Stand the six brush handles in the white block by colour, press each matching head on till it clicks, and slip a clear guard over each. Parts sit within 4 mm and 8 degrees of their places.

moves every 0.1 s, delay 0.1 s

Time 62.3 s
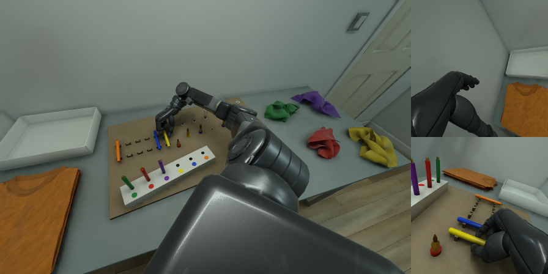C549 R462638371499589454410479462005t515532625i516561626m506544574r490541566l478539560e539595354 L374503263500600500587500451096t515512623i521394624m504394625r487393622l472396602e404515202 E439548

R500499499t500505500
Rt500504499i501490498
Rt501510496i503483495m500500498r500500498l501501498
Rt502516494i504476492m500500497r500500497
R501498499t502519493i504476490m500500497l501501497
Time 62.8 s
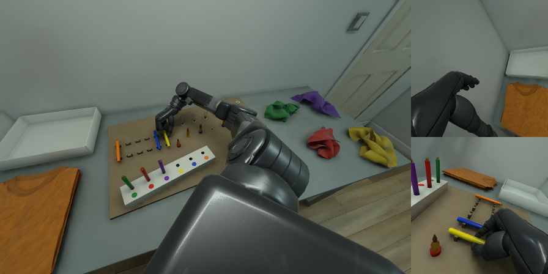C549 R461638371499589454410479462001t515535625i516558627m506544574r490541566l478539559e539595354 L374503263500600500587500451096t515512623i521394624m504394625r487393622l472396602e404515202 E439548

R502491499m500500497r500500497
R502484498501499500500i504478491m500500497r500500497l500500498
R503479495503497503500t502519493m500500497r500500497l500500498
R504478491505496506500m500500497r500500497l500500498
R506480487508494510500
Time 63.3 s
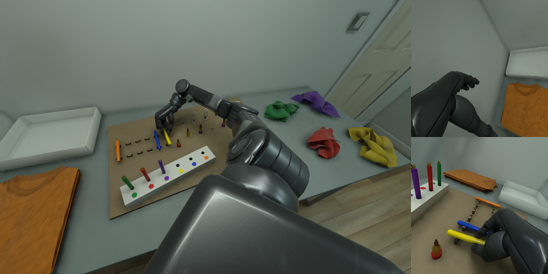C550 R462633370498589455411478460001t515534625i516556626m506544569r490541561l479540555e541593355 L374503263500600500587500451096t515512623i521394624m504394625r487393622l472396602e404515201 E439548

R507482485510492513500m500500497r500501497l500501498e526489499
R509484484510491515500
R509484483510490515500m500500497r500501497l500501498
R509486482511490515500
R510486481511491515500
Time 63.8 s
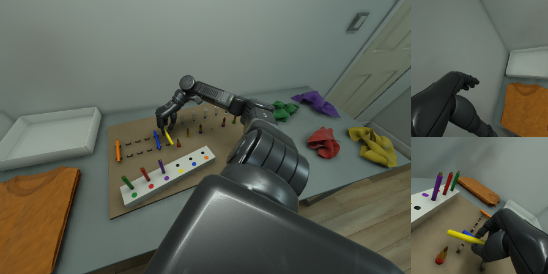C549 R465625364483594469423468444001t515534625i516556626m506544565r490541558l478541553e553588354 L374503263500600500587500451096t515512623i521394624m504394625r487393622l472396602e404515202 E439548

R510487481511491515500m500501499r499501499l500501499
R510488481510491514500
R510489482511490515500
R510489481510490515500
R510490481511491515500
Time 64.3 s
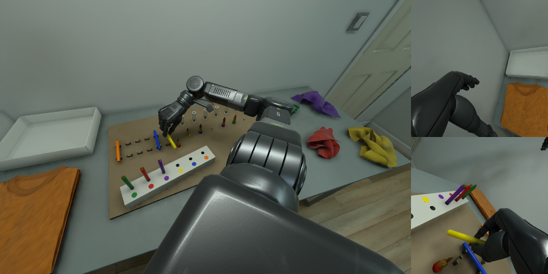C549 R469619356463591483443463426001t515534625i516556626m506545563r490542556l478542551e566584350 L374503263500600500587500451096t515512623i521394624m504394625r487393622l472396602e404515202 E439548

R510490481511491514500
R510490482511491514500
R510490482511490514500e512517481
R510491481511490514500e511517481
R510492481510490515500e510517480
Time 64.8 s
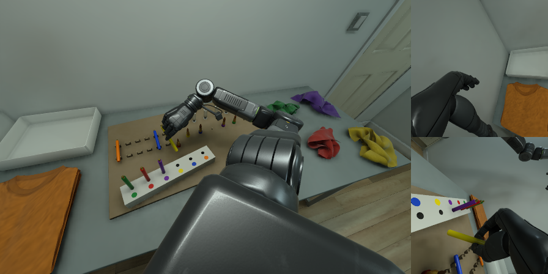C549 R473614348443582493465467412001t515534625i516556626m506545563r490542556l478542551e573592341 L374503263500600500587500451096t515512623i521394624m504394625r487393622l472396602e404515202 E439548

R510492481510490515500
R510492481511491515500
R510494480511491514500
R509495481511491514500
R509496481511490514500
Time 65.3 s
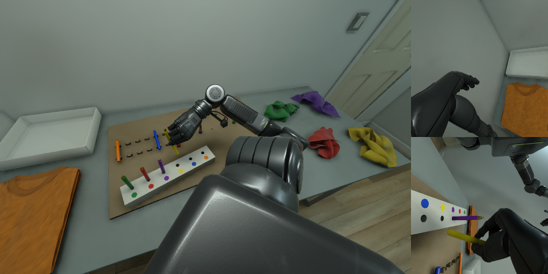C549 R477610338424565496487479403001t515534625i516556626m506545563r490542556l478542551e578602330 L374503263500600500587500451096t515512623i521394624m504394625r487393622l472396602e404515202 E439548

R509497481511490515500t504520493i503480492r500501500
R510502481510491514500
R509506482509492512500
R506510486506494508500e504508482
R503512492504496505500e503504488
